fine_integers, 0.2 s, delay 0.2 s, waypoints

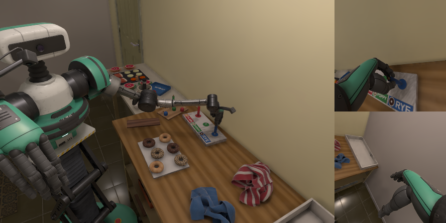R 447 -262 537, 0 0 -100, 100 0 0, 96, tips 15 -12 123, 21 106 124, 4 106 125, -13 107 122, -28 104 102. L 514 626 111, -1 2 -100, 2 -100 -2, 9, tips 15 -35 124, 23 -58 125, 6 -61 125, -10 -42 58, -22 -41 52. Base. Camera 785 -367 841, -44 71 -55, 85 53 0
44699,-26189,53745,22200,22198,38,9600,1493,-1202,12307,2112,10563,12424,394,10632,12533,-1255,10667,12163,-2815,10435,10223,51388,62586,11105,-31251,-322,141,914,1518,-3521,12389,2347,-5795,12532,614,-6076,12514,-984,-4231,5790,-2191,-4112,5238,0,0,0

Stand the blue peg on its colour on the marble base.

44711,-26238,53720,22211,22225,5,9600,1492,-1200,12307,2112,10562,12425,393,10631,12533,-1256,10666,12164,-2816,10434,10224,51258,62438,10778,-31282,-369,209,0,1515,-3927,12217,2323,-5663,12498,602,-5734,12402,-993,-4239,5792,-2092,-4111,5335,-5,2,7
